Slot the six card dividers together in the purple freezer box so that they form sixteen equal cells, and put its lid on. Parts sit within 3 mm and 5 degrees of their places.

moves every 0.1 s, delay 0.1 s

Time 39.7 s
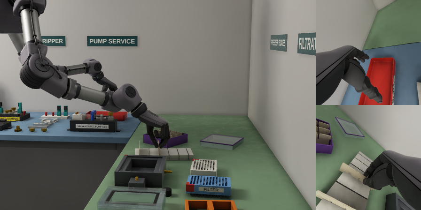C509 R506594622509600501599491505000t515538625i521553626m505553626r489540566l473538559e404525592 L438582807500600500417500444096t515512623i526395624m505394625r484394622l460398603e357535742

R501463511500504500500t502513495i500495497m500496497r500500497l500500497
R502476526500510500500t501513495i499494497m500495497
R504490542501517500500i499493498r500500497l500500498
R505499559502522500500r500500497l500500498
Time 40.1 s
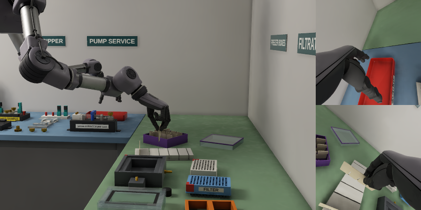C509 R506579627510600500599490497000t515540623i521553625m505553625r489540563l473538557e405522589 L438582807500600500417500444096t515512623i526395624m505394625r484394622l460398603e357535742

R506501566501525500500m500495498l500500498
R506501570501527500500r500500497l500500498
R506501569501526500500
R505502563500523500500r500501497l500501498
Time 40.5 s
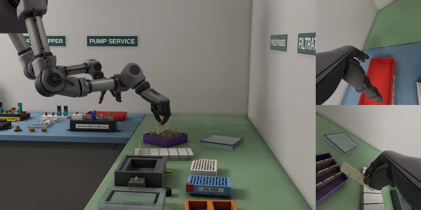C509 R509579653509600499592491462000t515540623i521553625m505553625r489540560l473538555e407539629 L438582807500600500417500444096t515512623i526395624m505394625r484394622l460398603e357535741

R504503555500520500500
R503509539500514500500
R502515522500508500500r500501499l500501498
R500512507
